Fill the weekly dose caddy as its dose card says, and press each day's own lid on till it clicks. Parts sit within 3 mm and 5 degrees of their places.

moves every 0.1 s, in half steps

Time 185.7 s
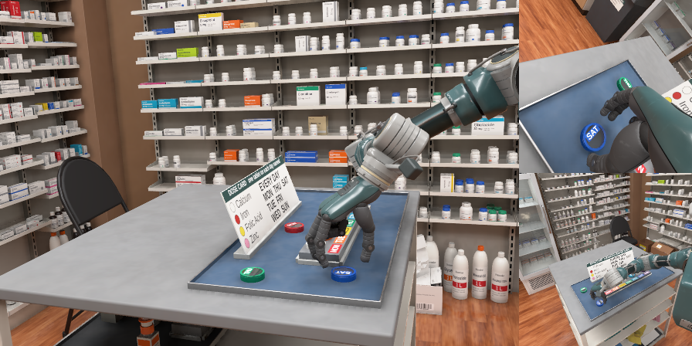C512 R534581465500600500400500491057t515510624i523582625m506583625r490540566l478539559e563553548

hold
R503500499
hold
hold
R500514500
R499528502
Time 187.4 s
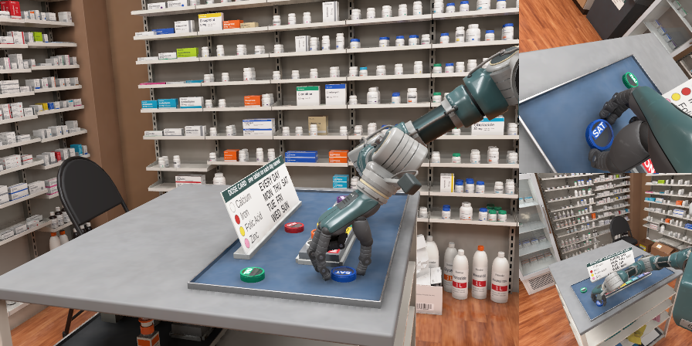C512 R533587465500600500400500491045t515517624i523577625m506575625r490540566l478539559e565556550

Rt500504500i500495500m500495500
Rt500499500i500495500m500499500
Ri500495500
Ri500494500m500501500
R503498499i500494500
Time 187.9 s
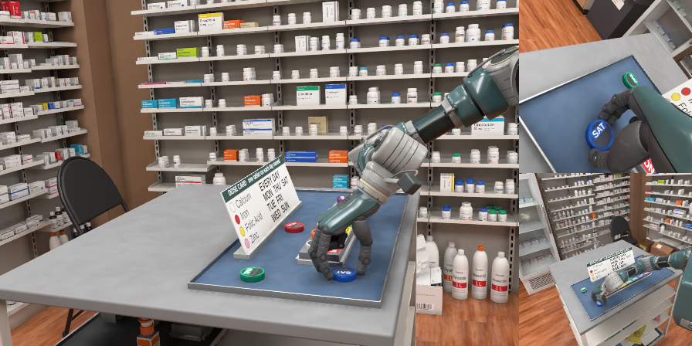C512 R533587465500600500400500491042t515516624i524573626m506573625r490540566l478539559e565556550

R503486503i500493500
R504472512t500507499i500498499m500497499
R506462532t501513498i499497498m500494498r500500497l501500498
R511462553t501511499i499498499m500496499e507478551
R513466577t501507499i499496499r500500497l501500497e518474576
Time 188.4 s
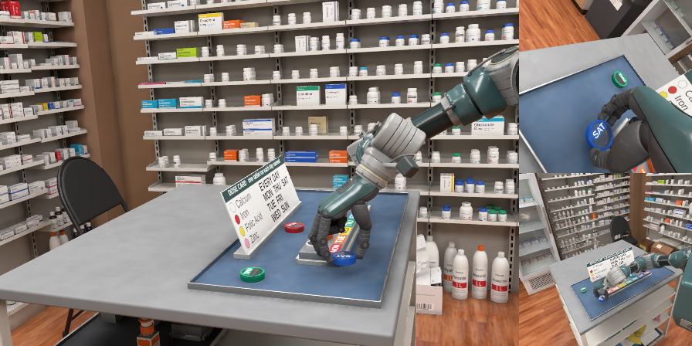C512 R534581470500600500400500491038t515518624i524571625m506572625r490540564l479539558e565553555

R516472593t501508499i499495499r500500497
R518480600t501510499i499494499m500496499l501500498
R519486602r500500497l501501498
R519490602l500501498
R519490602r500501497l500500498
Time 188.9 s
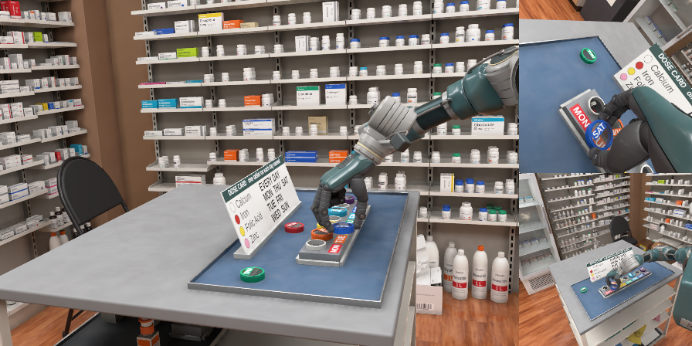C512 R538576498500600500400500491038t515518624i523571626m506572625r490540560l479540554e577547580

R519492602l500500498e582448599
R517492602e588436594
R517494602r500501498l500501498
R518494604
R518496604
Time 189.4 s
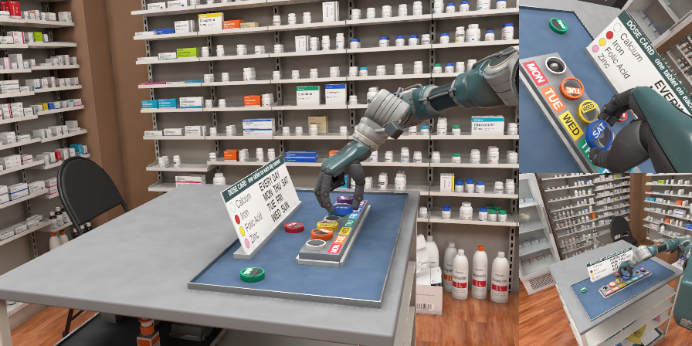C512 R541574522500600500400500491038t515518624i523571626m506572625r490541557l479540552e600531604

R519496602i500493499m500495499r500501499l500501499
R519500598t501511499
R516502593t501511498r499502499l500501500
R513508577t501512498
R510512556
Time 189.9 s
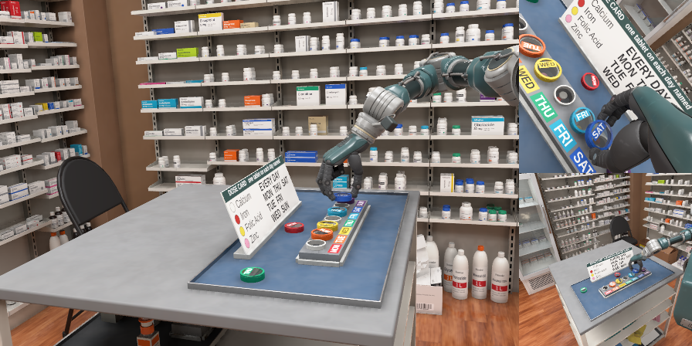C512 R545575549500600500400500491038t515518624i524571626m507571625r490543556l478542551e624509613

R507516528t501512498
R503516510
R501512498t502513497m499495498
R501506496i498493498
hold
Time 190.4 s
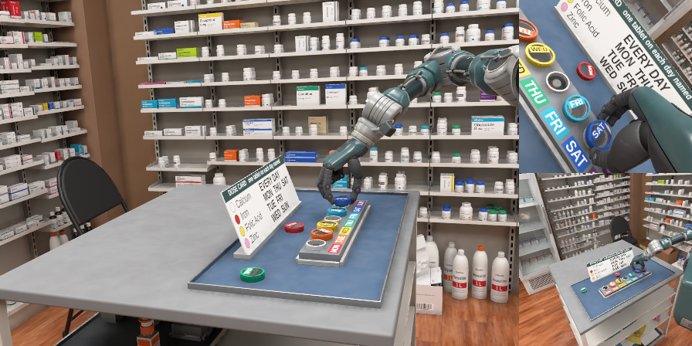C512 R545578553500600500400500491037t515519624i524571626m506571625r490543556l478542551e626507613

Rt501513498i499492498
Rt501514498
hold
hold
R500500500
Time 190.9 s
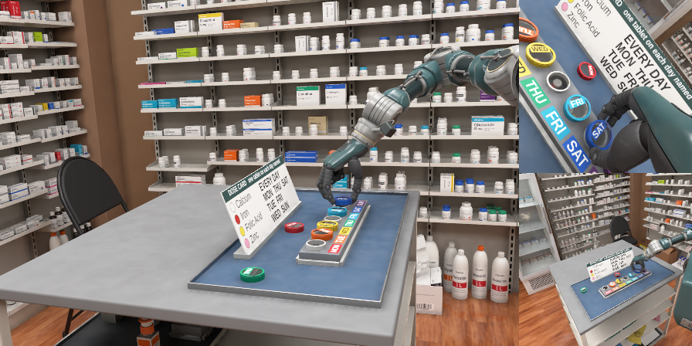C512 R545578553500600500400500491037t515519624i524571625m506571625r490543556l478542551e626507613

R498502499
R498504499
R501504498
R503508499
R503512499
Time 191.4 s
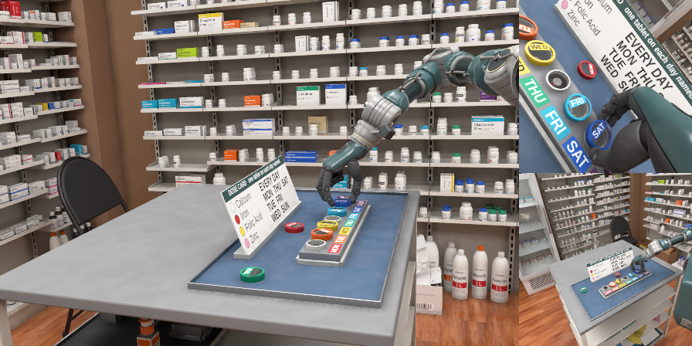C512 R545580553500600500400500491037t515519624i524571625m506571625r490543556l478542551e626508613

R501512498
R501510498
R503506499
hold
R503502499
hold
Rt500511498i499494499m501496499
Rt500504500i500498500m500499500
R503500499t500499500i500501500m500501500
R503498499t500499500i500501500
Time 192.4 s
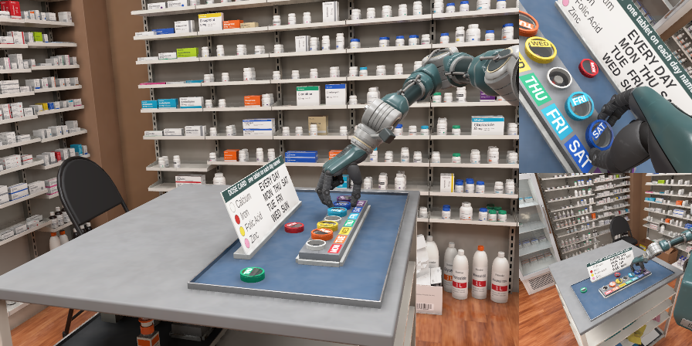C512 R545582553500600500400500491039t515517624i524572626m506572625r490543556l478542551e625508613

R503494499t500498500i500502500m500502500
R501484498t500498500i500502500m500502500
R499474496500498500500t500495500i500507500m500506500r500499501l500499501
R486470486500494500500t500494500i500510500m500509500r500499502l500500503
R471474475500484500500t500496500r500498506l500499504
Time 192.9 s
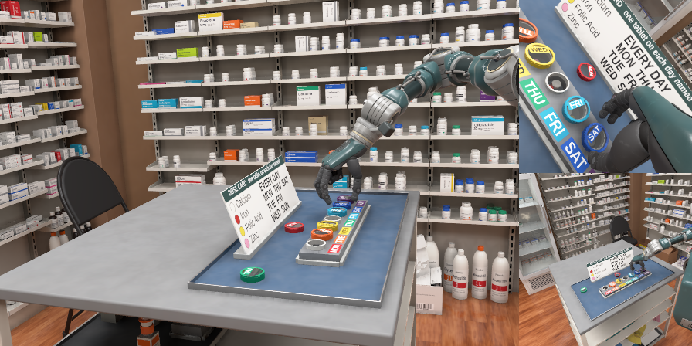C512 R544578553500600500401500489051t515512624i524579626m506578625r490542557l478541552e625508613

R458486468500462500500i499504500r500499504l501497504
R455496465498440499500r501497504l501498505
R456502468498430499500r501498503l501500503
R460502469500426500500r500499503l500501503
R464502470500426500500l500500502
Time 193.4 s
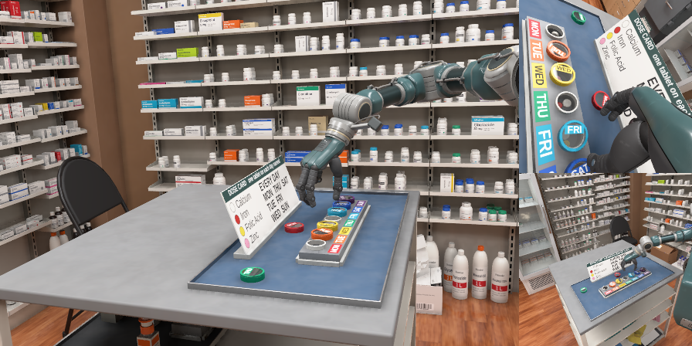C512 R533576545500600500417500444057t515511624i523583626m506582625r491539563l478540558e615518611

R466502471499426502500
R466504471497426501500r500501501e437546474
R466506471500426500500r500501501e427546466
R461508467500426500500r500501501l501500500e418546456
R459510466500430500500r500500501
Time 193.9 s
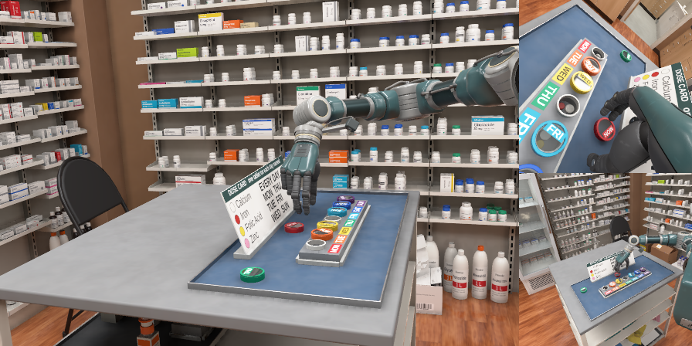C512 R524577538500600500463500407057t515511624i523583626m506582625r490540565l478539559e598530603

R461518467500450500500r500500501
R465522473500472500500
R481516483500488500500
hold
R503500499
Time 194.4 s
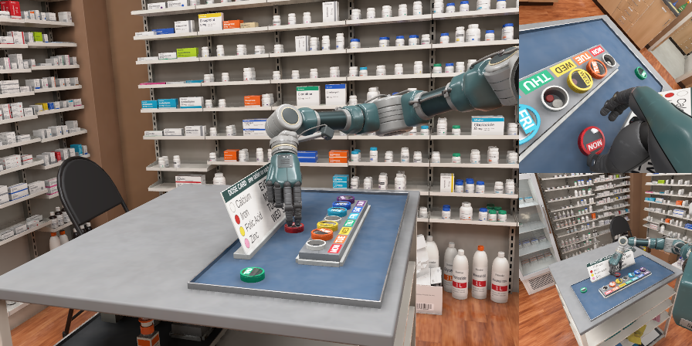C512 R515582532501600499494499400057t515511624i523583626m506582625r490540566l479539560e586536594

hold
hold
hold
R501512503
R501526504501500503500
